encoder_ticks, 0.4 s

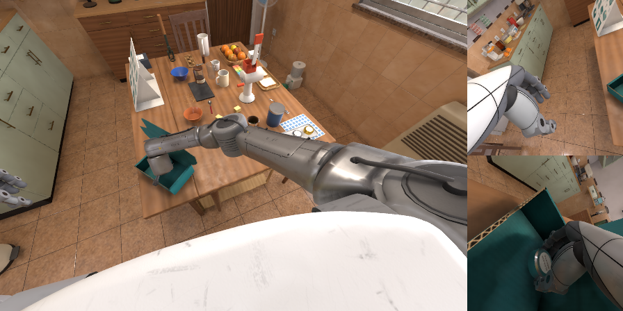R joints 68 -8 -89 48 -158 49 -131, 607 226 21, 32 -23 -92, 70 71 7, 49, tips 13 18 134, 26 84 136, 7 83 135, -11 47 60. L joints 91 122 -90 144 -113 74 -94, 361 440 387, 0 -1 -100, -77 -64 0, 43, tips 14 -21 134, 25 -80 135, 7 -80 135, -11 -81 132. Torso joints 823. Base. Head -15 58. Camera 120 -14 746, 51 -14 -85, -26 -97 0
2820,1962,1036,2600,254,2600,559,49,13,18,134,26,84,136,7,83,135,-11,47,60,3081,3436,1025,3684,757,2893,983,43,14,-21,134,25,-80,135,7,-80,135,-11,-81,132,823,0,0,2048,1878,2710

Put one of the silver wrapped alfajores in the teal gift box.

2820,1957,1036,2589,261,2600,549,52,13,16,133,25,86,135,6,84,136,-11,47,60,3080,3436,1025,3683,757,2892,982,43,14,-21,134,25,-81,135,6,-81,135,-11,-81,132,822,0,0,2048,1879,2710
